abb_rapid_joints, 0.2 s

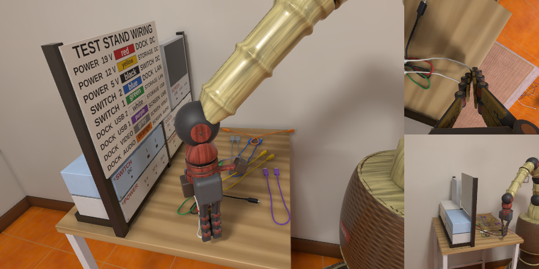R joints -17 14 30 88 1 48 -5, 587 171 70, 0 1 -100, -37 93 1, 3. Torso joints 115. Base. Camera 515 573 549, 14 -87 -48, -99 -10 -10
MoveAbsJ [-16.8,14.2,29.7,88.0,0.6,47.6,-5.2], vmax, fine, tool0;
g_MoveTo 3.0;
Set_torso [115.2];
Set_base [0.0,0.0,0.0];

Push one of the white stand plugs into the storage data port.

MoveAbsJ [-17.2,13.4,29.5,88.4,0.6,48.1,-4.7], vmax, fine, tool0;
g_MoveTo 0.2;
Set_base [0.2,0.0,0.0];
